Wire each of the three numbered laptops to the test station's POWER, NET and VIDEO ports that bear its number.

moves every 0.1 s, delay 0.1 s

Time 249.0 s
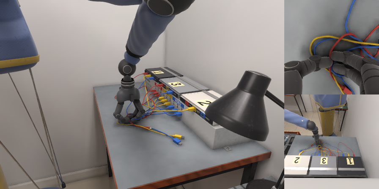C522 R486615453500600500590500544000t500490658i515506660m485512660e515485359

R498499500e495507493
Re494509492
hold
Re495506493
hold
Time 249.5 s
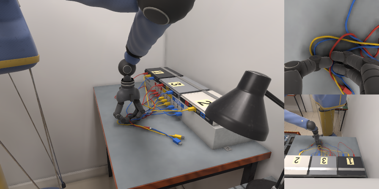C522 R486615453500600500590500544000t500490658i515506660m485512660e513488358

Re495506493
R498496500
R498493500
R498487502500501500500
R497482505
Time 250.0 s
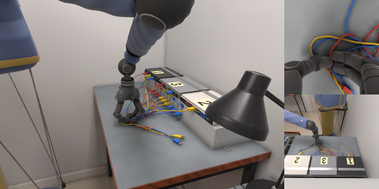C522 R486614453500600500590500544000t500490658i515506660m485512660e512490356

R495478508500502500500
R494477513500503500500
R493477515500503500500
R492478516499503501500
R494481515500503500500e503507510
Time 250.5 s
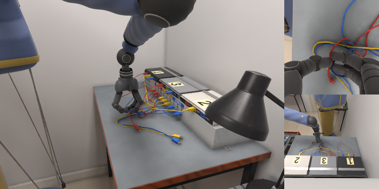C522 R484603458500600500591500541000t500490658i515506660m485511660e514489360

R495486511500502500500e498515502
R496491505e494519496
R498495502500501500500e495511495
Re497504496
hold
